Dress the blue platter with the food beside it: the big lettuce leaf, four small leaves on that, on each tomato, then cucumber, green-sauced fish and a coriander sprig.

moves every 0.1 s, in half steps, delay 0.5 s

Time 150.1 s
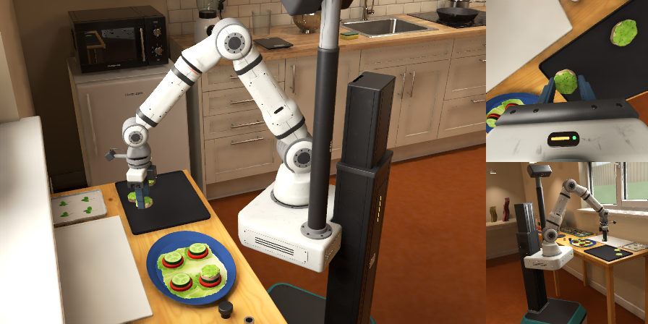C527 R430701576500600501510499599043e499581591

R550500395
R550500395
R549500397
R550500395499500502500
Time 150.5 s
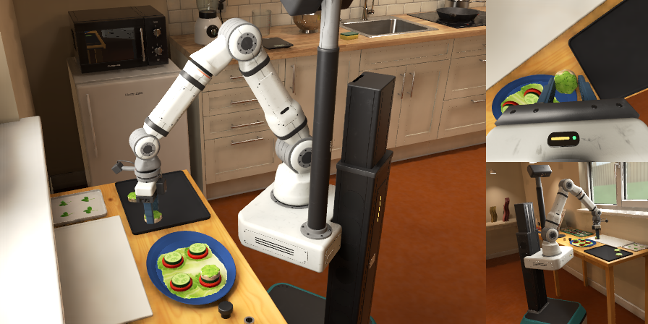C527 R441701554500600501510499599043e504580583

R549502397
R545512402
R537526416
R526542444
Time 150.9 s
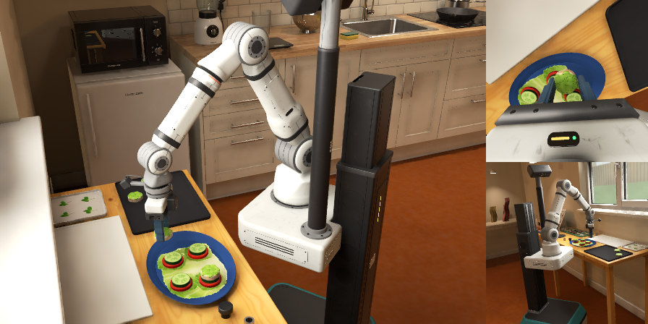C527 R451701532500600501510499599043e507581573

R514548471
R504538491
R501524498
hold
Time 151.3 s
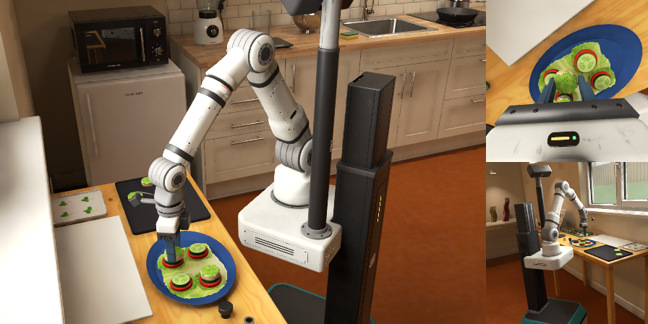C527 R461703511499600501510499599043e509585563

R499504502
hold
hold
R500500500500500500520
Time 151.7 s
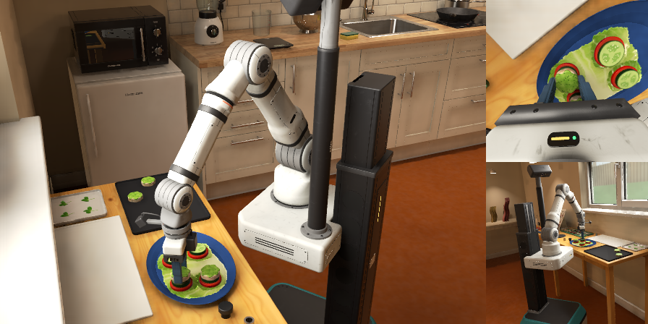C527 R464711506500600500510500599043e507588558

hold
hold
hold
hold
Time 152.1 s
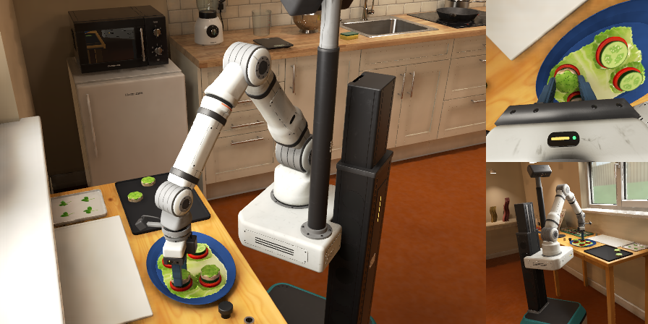C527 R464712506500600500510500599043e507589557

hold
hold
hold
R498476504
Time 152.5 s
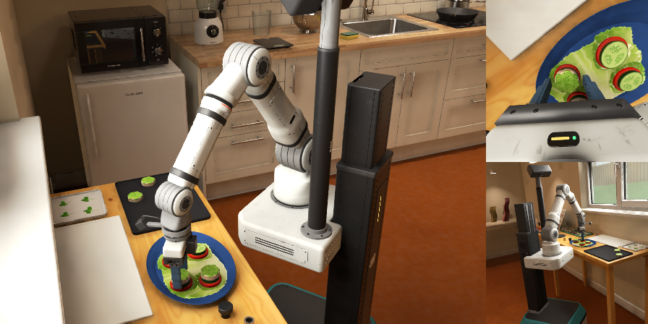C527 R464712506500600500510500599063e507589557

R495456511
R482450540
R470460570
R459476591
R455490598
R453500599
R452500601
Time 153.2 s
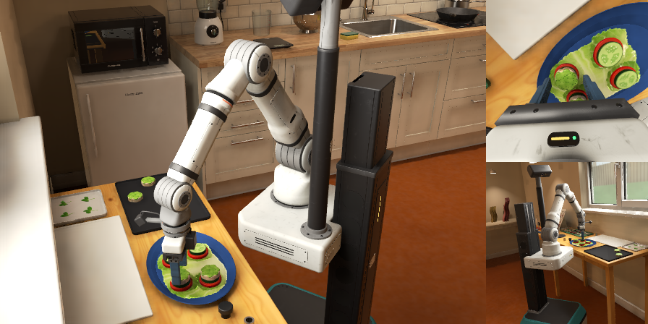C527 R463706507500600500510500600063e509585562

R454500602
R455500600500500500500
R455500600
R452500601
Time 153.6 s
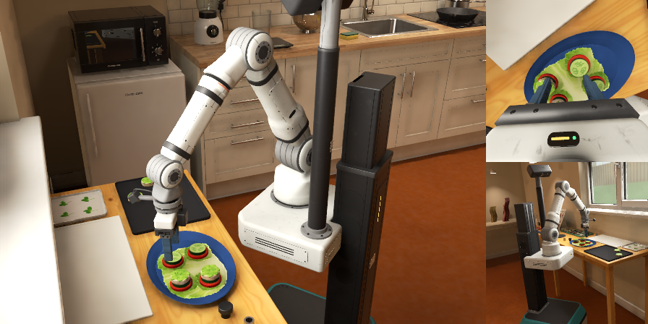C527 R454702526500600500510500599063e507581573

R452500601
R453500599
R453500599
R453500599
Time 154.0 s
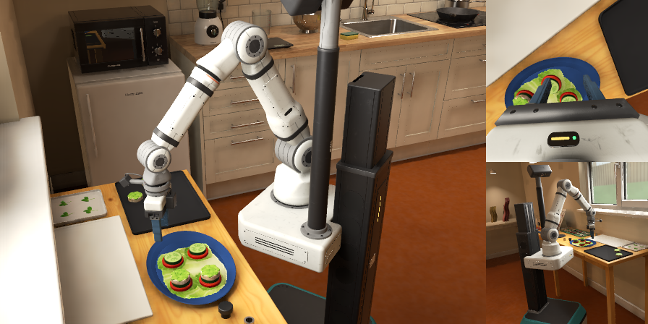C527 R445702547500600499510501600063e504580582

R454500602
R452498601
R453498599
R453500599
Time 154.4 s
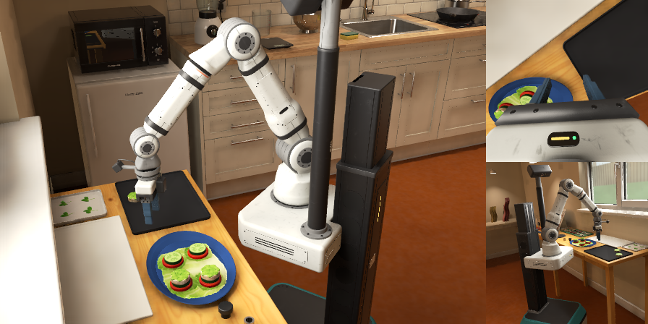C527 R435702568500600499510501600063e500580590

R455502596
R457504590501500498500
R465510574
R474516556
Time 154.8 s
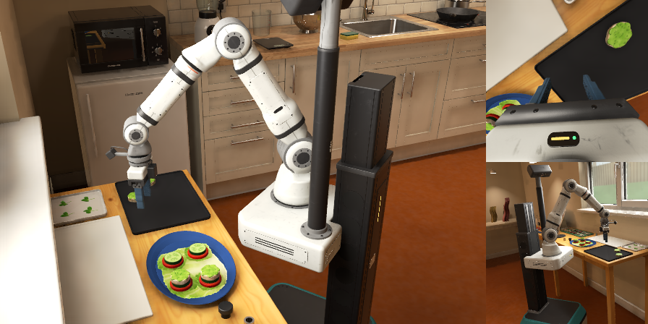C527 R425702589500600500510500600063e494583599

R487520531
R494518513
hold
R500504500
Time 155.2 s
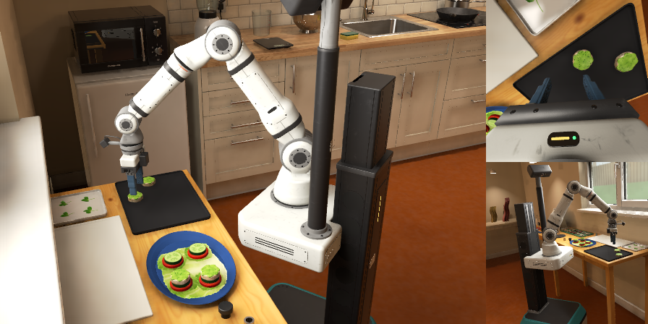C527 R416703609501600500510500600063e488587607

hold
hold
R500516500
R499534502
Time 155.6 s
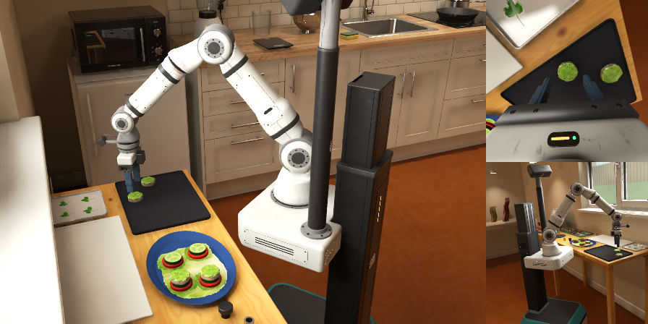C527 R413707615501600500510500600063e485589609

R499546502
R499544502
R500532500
R500520500
hold
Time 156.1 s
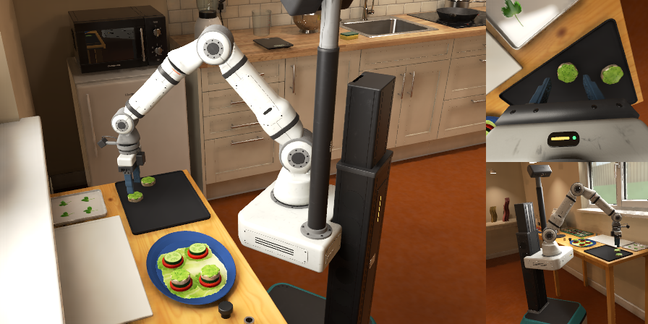C527 R413709615500600500510500600063e483590609

hold
hold
R500500500500500500478
hold
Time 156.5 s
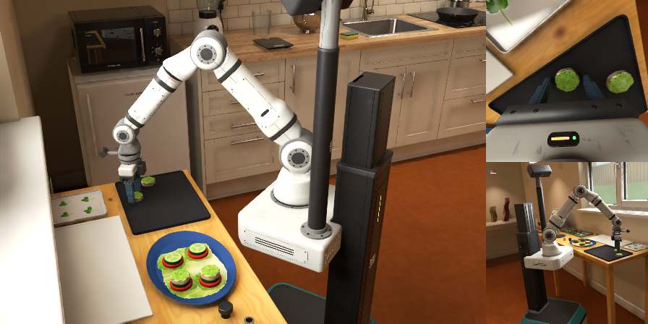C527 R413717615501600500510500600063e480593609

hold
hold
hold
hold
hold
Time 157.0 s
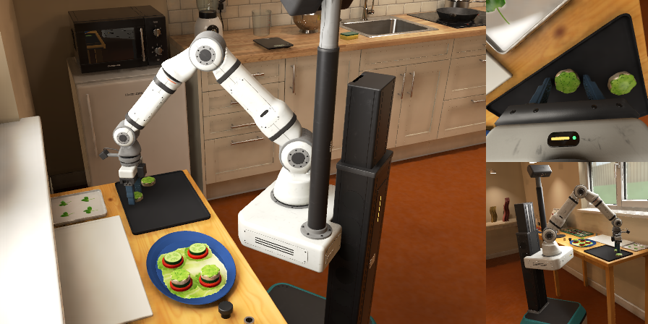C527 R413718615501600500510500600058e479594609

hold
R500490500
R500476500
R500466500
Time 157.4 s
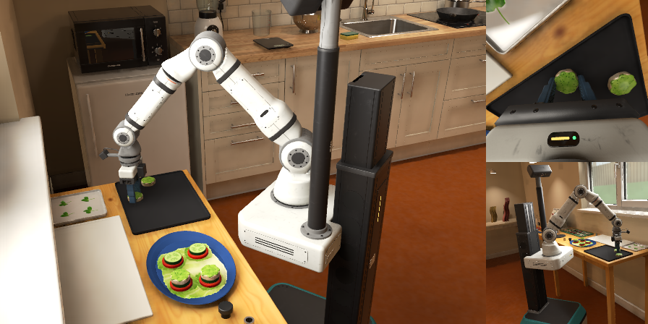C527 R413718615501600500510500600043e479594609

R500464500
R500470500
R500478500
R500488500
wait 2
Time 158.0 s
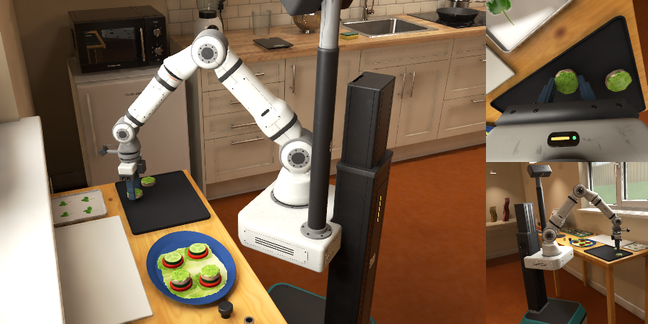C527 R413713615500600500510500600043e482591609

hold
R510486480
R521474457
R535464430
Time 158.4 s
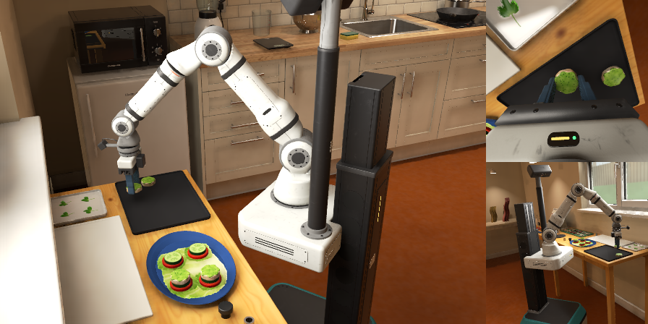C527 R413709615500600500510500600043e484590609

R544468417
R548476408
R551486402
R549494402
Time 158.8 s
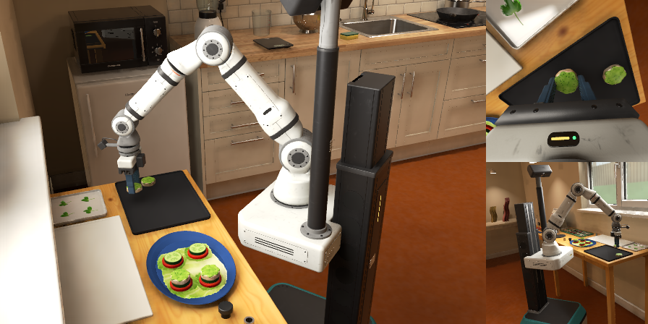C527 R416705609500600500510500600043e486588607

R549498402500500500500
R549500402
R550500400
R549500402
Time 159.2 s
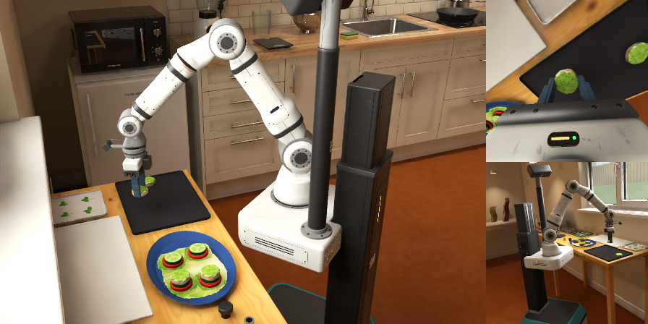C527 R426701590500600500510500600043e495582599

R549500402
R549500402
R549500402
R549500402
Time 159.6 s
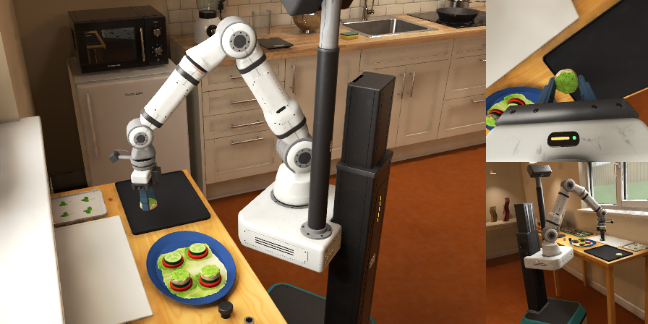C527 R434701572500600501510499599043e501580591

R549502402
R545514409
R537526420
R524540447
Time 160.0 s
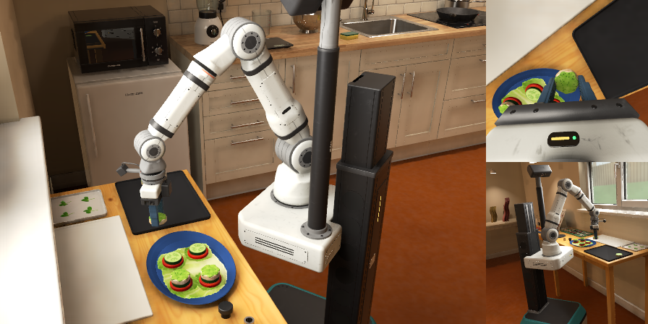C527 R445701551500600501510499599043e505579583

R513546473
R505538494
R501522498499500502500
R498508499
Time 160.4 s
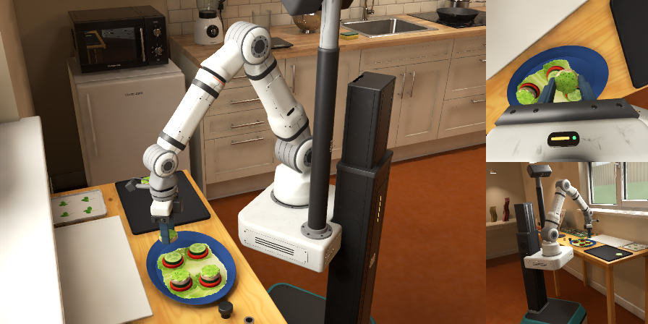C527 R454704532500600501510499599043e507581574

hold
R499500502
hold
R500500500500500500520
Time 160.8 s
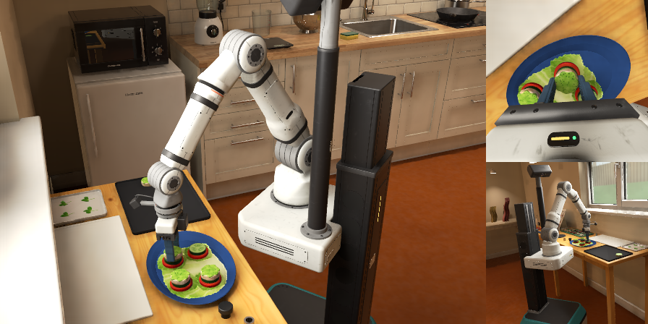C527 R456711529500600500510500599043e504584569

hold
hold
hold
hold
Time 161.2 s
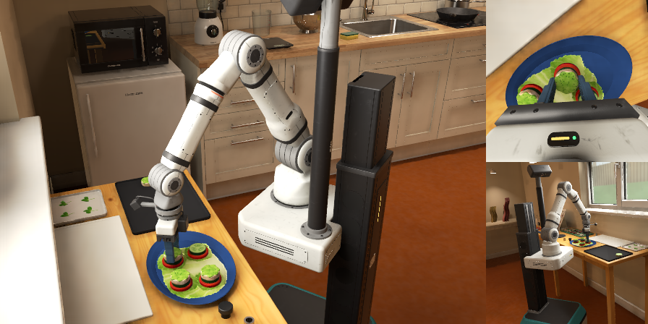C527 R456712529500600500510500599043e504584569

hold
hold
hold
R498478504
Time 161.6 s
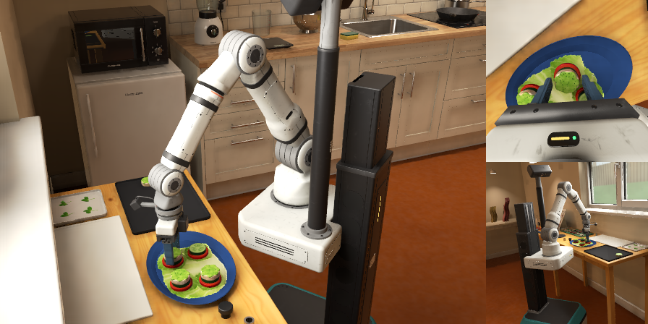C527 R456712529500600500510500599063e504584569

R496458512
R488450541500504500500
R478460572500508500500
R470476592500516500500
R468490600500520500500
R466498604501522498500
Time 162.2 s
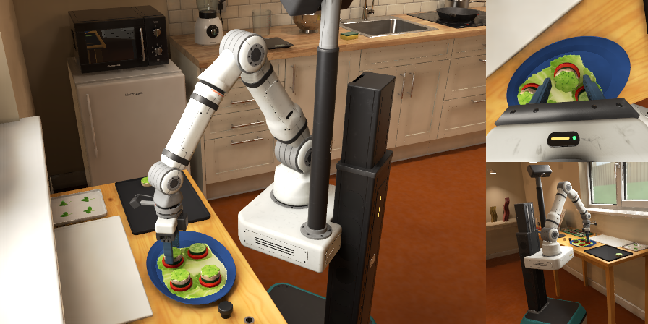C527 R455708530500600500510500599063e506582571

R467502607501522498500
R466500604502522501500
R466500604502522501500
R466500604502522501500
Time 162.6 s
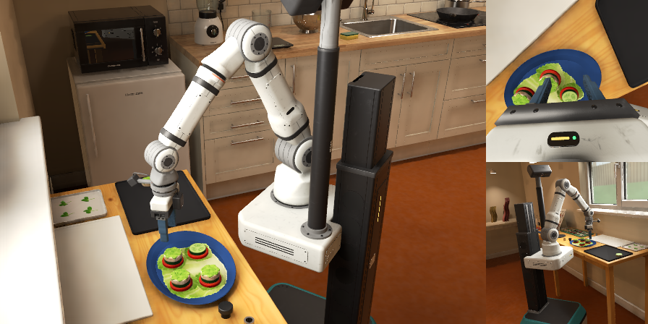C527 R450702547500600500520500598063e508578581

R465502606500524500500
R466500604500524500500
R466500604502522501500
R466500604502522501500
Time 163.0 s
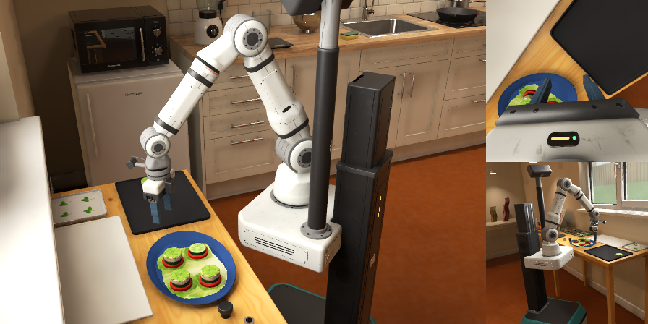C527 R443702569500600500535500594063e506578590

R465500606502522501500
R465500606503522499500
R464500603503522499500
R464500603500522500500
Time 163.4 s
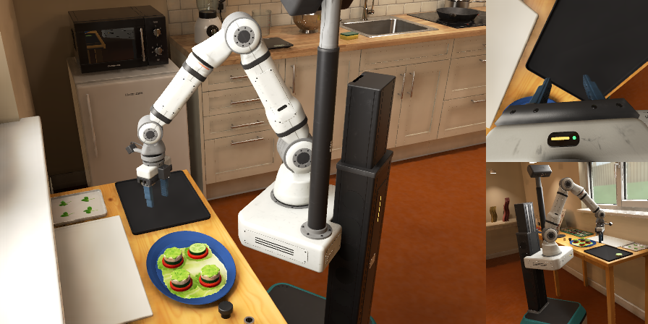C527 R436702590500600499550501587063e502578599

R466500604500524500500
R468502600502524501500
R469504594502522501500
R475510577502522501500
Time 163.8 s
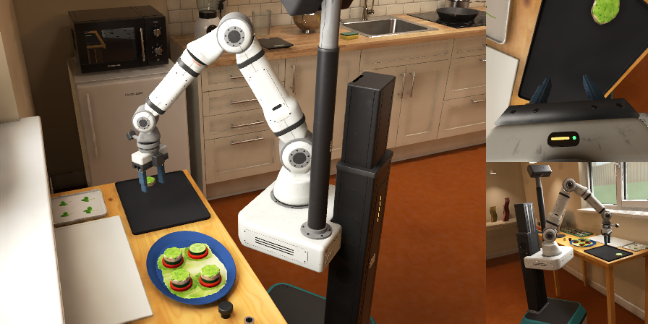C527 R429702612500600500563500578063e497581607

R481516560502520501500
R488520532502512501500
R496518513
R499510502
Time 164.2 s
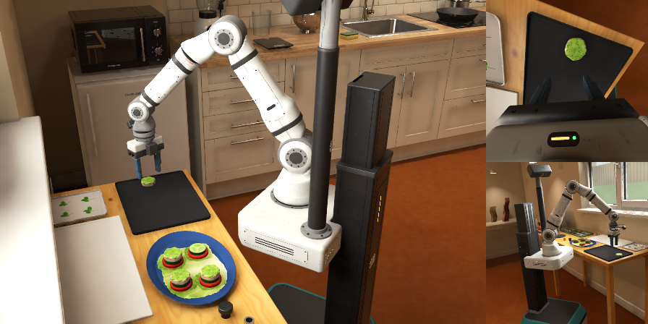C527 R422703633500600499575500566063e492585617

hold
hold
R501518498
R500536500
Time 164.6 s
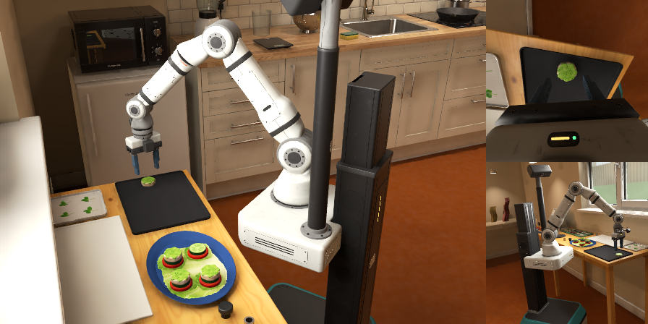C527 R419706641500600500581500559063e488588621

R500546500
R500542500
R502532501
R500520500
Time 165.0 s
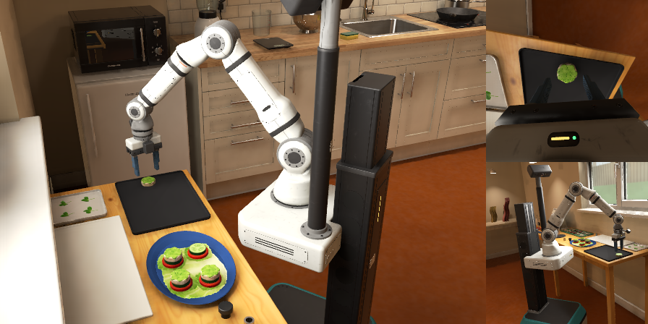C527 R419708641500600500581500559063e488589621

R500508500
hold
hold
R500498500500500500479
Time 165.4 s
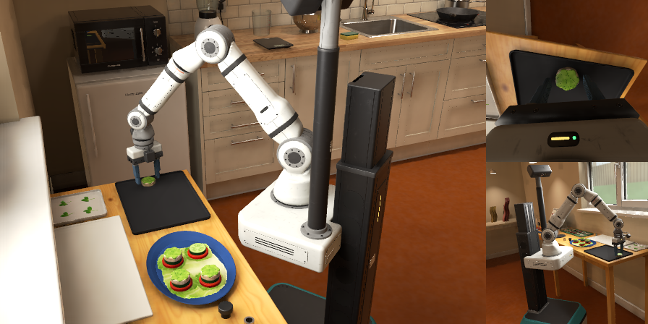C527 R419716641500600500581500559063e483592622

hold
hold
hold
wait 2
R500500500500500500497
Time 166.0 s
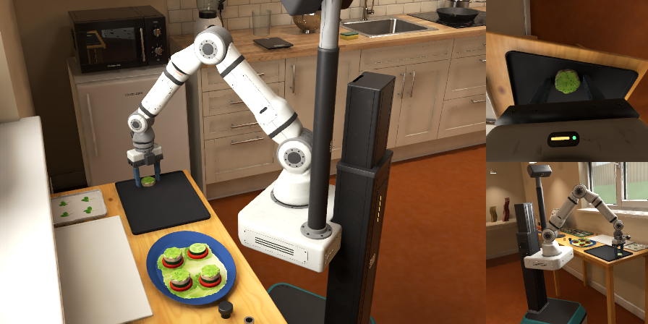C527 R419717641500600500581500559062e483593623

hold
R500492500
R500478500
R500466500
R500464500
R500470500
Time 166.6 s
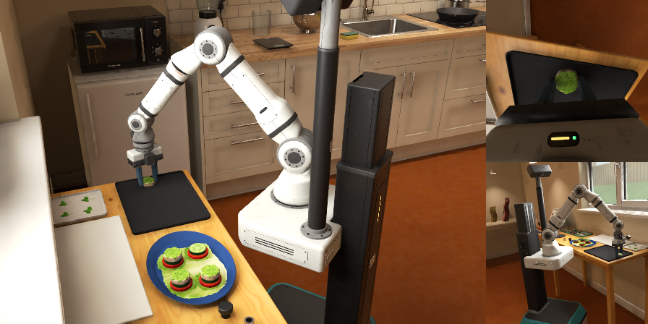C527 R419717641500600500581500559043e483593623

R500478500
R502486501
hold
hold
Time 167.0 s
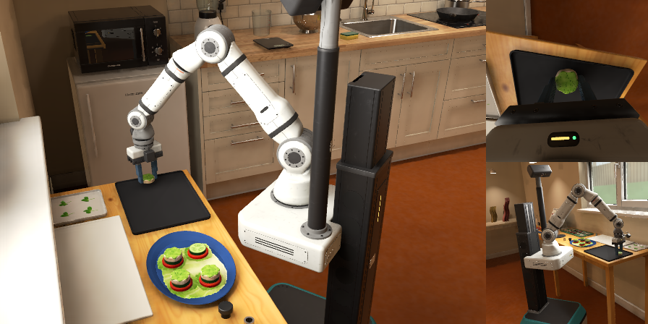C527 R419713641500600500581500559043e486590622

hold
R511488479500496500500
R522474455500490500500
R537464427500486500500
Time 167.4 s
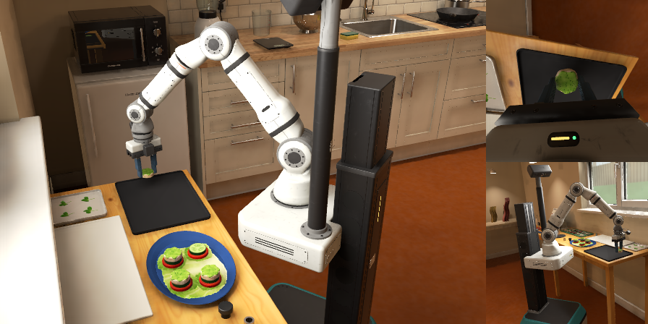C527 R419709641500600500581500559043e487589621

R547466410500484500500
R553478399500486500500
R554488395500486500500
R554496395498486499500
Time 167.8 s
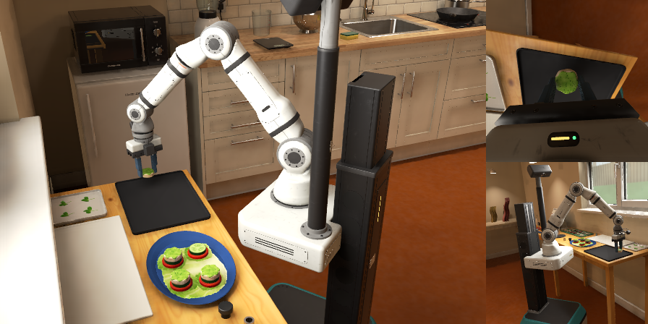C527 R421707639500600500579500561043e490587619

R554498395498486499500
R555500393498486499500
R555500393498486499500
R554500395498486499500
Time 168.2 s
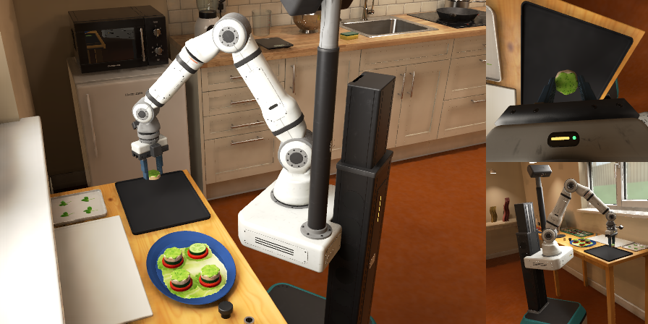C527 R430702620500600501573500569043e500579609

R554500395500486500500
R553500394500486500500
R553500394498484499500
R553500394498486499500
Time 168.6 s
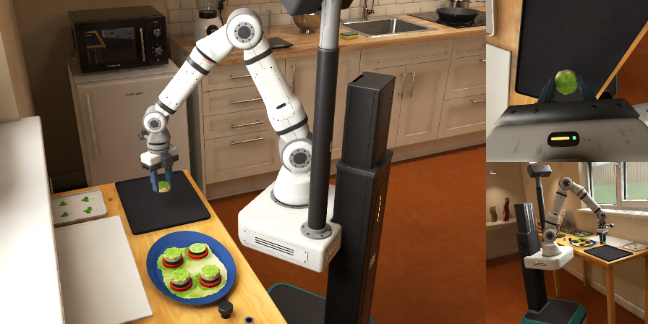C527 R441701598500600500565500576043e508576601

R553500394498486499500
R553500393498486499500
R552502396498486499500
R549512402498488499500
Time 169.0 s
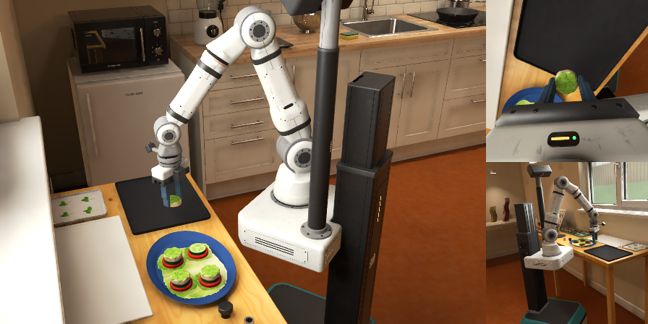C527 R453701576499600501557500582043e514574593

R543524414498490499500
R529540441
R515548470
R504540488
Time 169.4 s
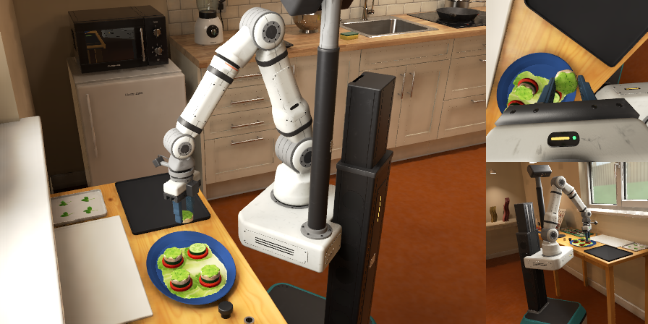C527 R464701554500600500549500587043e518574586

R500524496
R500510500500500500500
hold
hold
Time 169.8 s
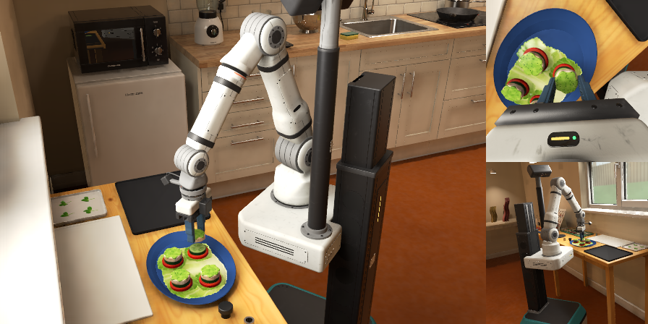C527 R472707539500600500544500590043e515577577

R500500500500500500520
hold
hold
hold
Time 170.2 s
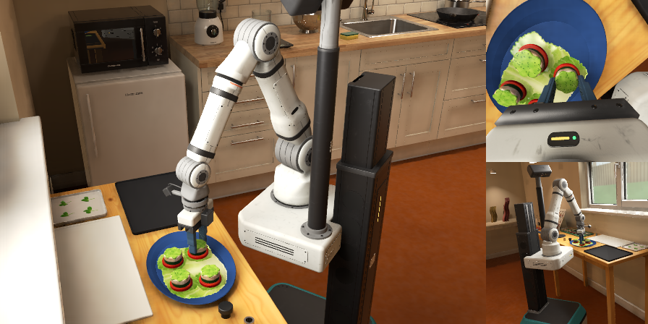C527 R472712538500600500544500590043e513578575

hold
hold
hold
hold
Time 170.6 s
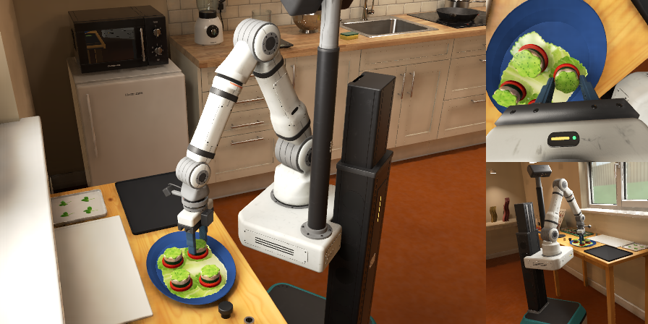C527 R472712538500600500544500590058e513578575

R496478503
R487458507
R462452523500496500500
R433464540500492500483
R412480552500488500500
R406492558500486500500
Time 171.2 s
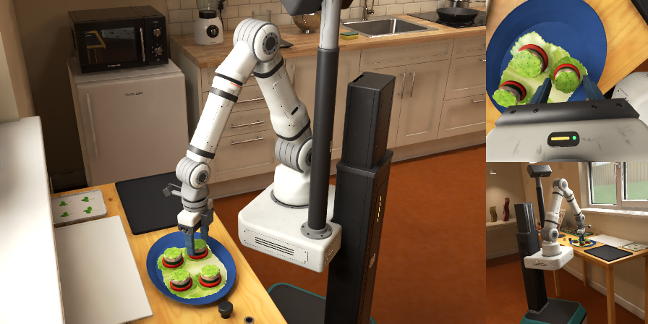C527 R472711539500600500544500590063e514578576

R405500560500484500500
R404500559500484500500
R404500559500482500500
R404500559502482501500
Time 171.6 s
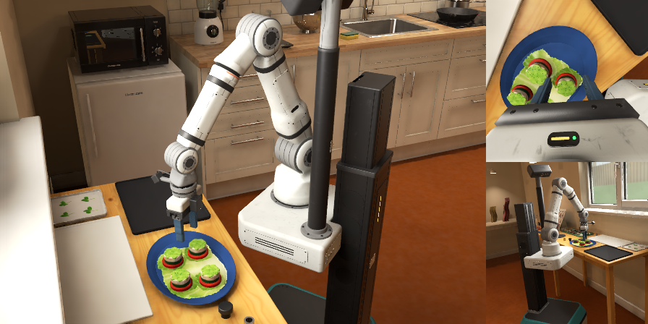C527 R460703546500600500539500592052e513576582

R404502559502484501500
R404500559502484501500
R404500559500484500500
R404500559500484500500
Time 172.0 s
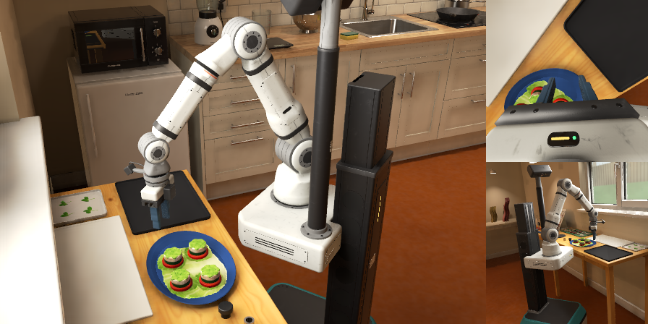C527 R437703560501600499526501596046e502580585

R404502559499484502500
R404500559501484503500
R404500559502484501500
R404500559500484500500
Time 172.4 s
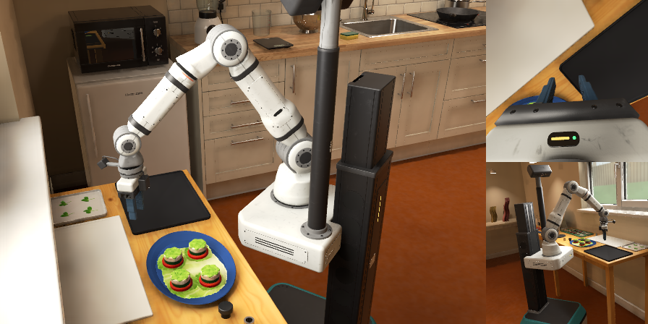C527 R420703571501600500516500599046e490586589

R406504558500482500500
R415506554499484502500
R432516542501484503500
R452526530501484503500
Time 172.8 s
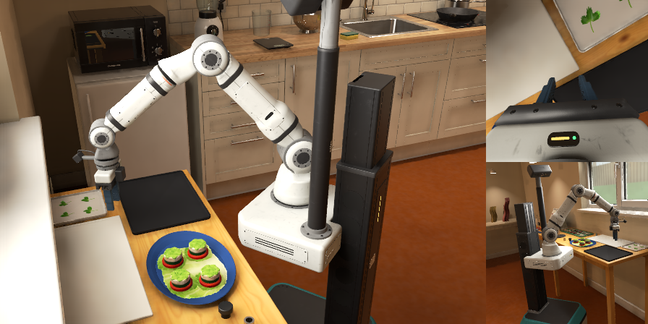C527 R400703583500600500505500600046e478595594

R475528514
R491522504500496500500
R498510499
R500504500
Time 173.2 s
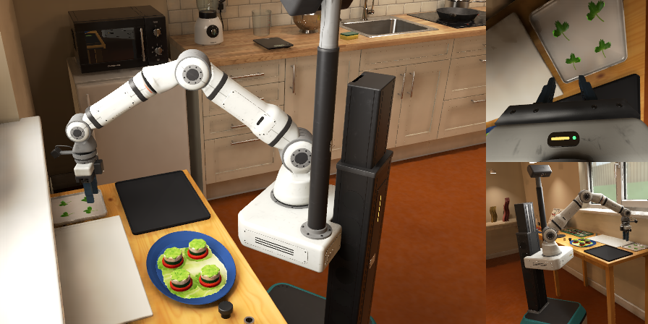C527 R383704594500600500493500600046e467606599

hold
hold
R500514500
R502532501
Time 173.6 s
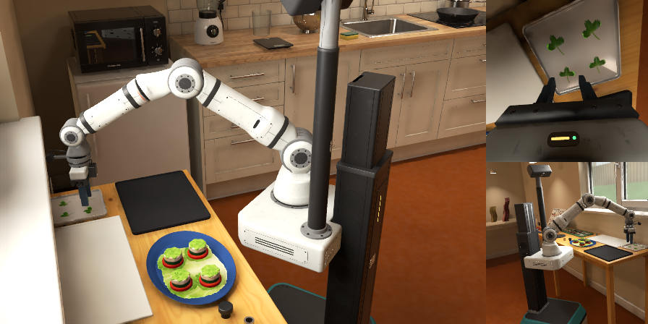C527 R379709596500600500488500599046e464611600

R502542501
R502538501
R503528499
R501518498
